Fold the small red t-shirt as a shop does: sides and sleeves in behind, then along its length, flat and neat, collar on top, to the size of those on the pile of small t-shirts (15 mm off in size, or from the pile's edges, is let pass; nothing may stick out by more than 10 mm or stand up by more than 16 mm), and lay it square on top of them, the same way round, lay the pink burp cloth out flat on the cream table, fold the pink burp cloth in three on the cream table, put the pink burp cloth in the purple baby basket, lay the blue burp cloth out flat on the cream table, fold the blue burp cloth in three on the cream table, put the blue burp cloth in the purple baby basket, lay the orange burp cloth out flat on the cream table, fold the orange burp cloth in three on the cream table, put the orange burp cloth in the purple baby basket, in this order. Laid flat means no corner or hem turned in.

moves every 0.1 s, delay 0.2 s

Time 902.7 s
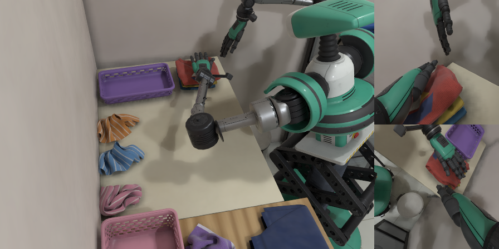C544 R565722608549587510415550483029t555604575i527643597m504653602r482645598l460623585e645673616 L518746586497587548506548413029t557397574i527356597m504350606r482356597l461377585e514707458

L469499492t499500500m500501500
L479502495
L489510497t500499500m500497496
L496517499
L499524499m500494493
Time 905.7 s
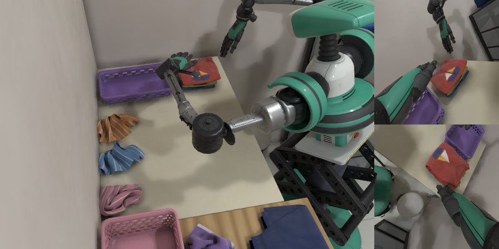C544 R565722608549587510415550483029t555604575i527643597m504653602r482645598l460623585e645673616 L495722549507595532473533409030t555396575i527356597m504347602r482355597l461377585e517690438

L486497452495507500500
L488499458496505500500
L493500476497503500500
L498500492
hold
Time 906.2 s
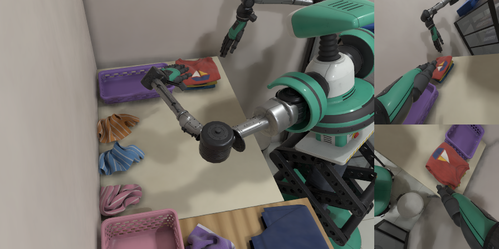C544 R565722608549587510415550483029t555604575i527643597m504653602r482645598l460623585e645673616 L489720525509596525462527411030t555396575i527356597m504347602r482355597l461377585e522689428

hold
R500498497500500499500 L495496504497502502500
R499497495501500498500 L491492507494505504500
R499497495501500497500 L489491510493507505500e486495525
R499497495500500497500 L489491510493507505500
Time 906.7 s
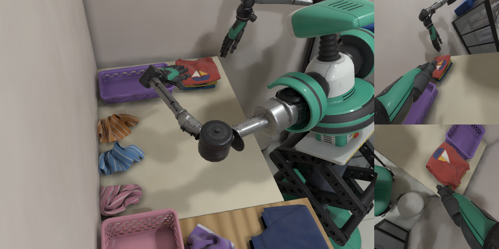C544 R565722607550586510416551483029t555604575i527643597m504653602r482645598l460623585e645673616 L488719525508597521459523412030t555396575i527356597m504347602r482355597l461377585e522689429

R499497494500500497500 L488490510493507506500
R499496494501500497500 L489490511492507506500
R499497494501500497500 L489490512492507506500
R499497494500500497500 L489490513492508506500
R499498494500500497500 L489491514491508507500
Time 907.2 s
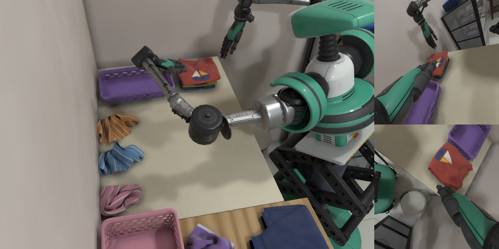C544 R565720604554583512418556484029t555604575i527643597m504653602r482645598l460623585e641672614 L481714530501600507446507416030t555396575i527356597m504347602r482355597l461377585e515686443

R499498494501500497500 L490491515491509507500
R499498494501500496500 L491491516491509507500
R498498493501500496500 L492492517490509508500
R498498493501500496500 L493493518490510508500
R498499494501499496500e490496495 L495495519490510508500
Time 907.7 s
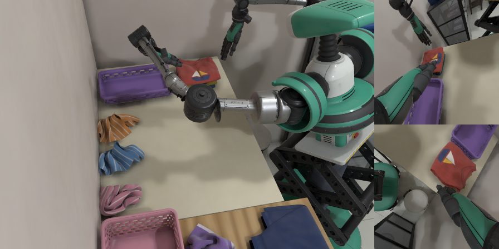C544 R564719601559579513422561484029t555604575i527643597m504653602r482645598l460623585e637671613 L475710537490599492434487426030t555396575i527356597m504347602r482355597l461377585e511681462

R499499494500499496500e491495495 L497495521491510510500
R499499494500500496500 L499496523493510513500
R498499494501500496500 L499497525494510514500
R498500494501500496500 L498498527494510513500
R498500495501500496500 L498497529494510513500
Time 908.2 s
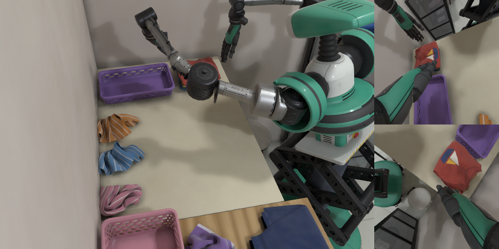C544 R563719598565575514427567485029t555604575i527643597m504653602r482645598l460623585e633669610 L472707548470593480426463443030t555397575i527356597m504347602r482355597l461377585e513675481

R498501496501500496500 L498497529494510513500
R498500495501500497500 L499498527494510513500
R498500496500500498500 L499499525494510512500
R499502496 L499499522494510512500
R499504497 L500499520494509512500
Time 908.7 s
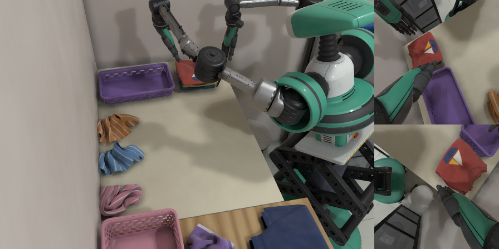C544 R562719596570570515431572486029t555604575i527643597m504653602r482645598l460623585e628669608 L470706562446581477428441463030t555397575i527356597m504347602r482355597l461377585e520671499

R499505497 L500499516495509511500
R498506497 L500500512495508510500
R498507497 L500501508496507509500e502496501
R499507497 L501502505497506508500
R499507497 L501507502498504504500
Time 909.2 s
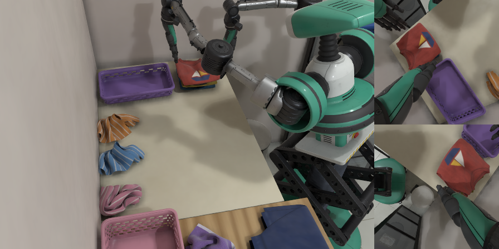C544 R561721594570570515432572486029t555604575i527643597m504653602r482645598l460623585e626670607 L469706571428566479437425481030t555397575i527356597m504347602r482355597l461377585e526671510

R499507498 L501514502
R499508499 L500522501500500500500
R499508499 L500528501
R499508498 L501530501
R499506498 L501528500
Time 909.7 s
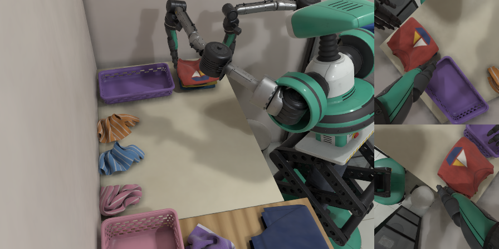C544 R561726593570570515432572486029t555604575i527643597m504653602r482645598l460623585e626672607 L469713573423561481441421485030t555397575i527356597m504347602r482355597l461377585e525672508

R497504499 L502517500
R495501499 L503505500
R495499499 L505499501
R495498499 L505499500
R494497498 L505500501
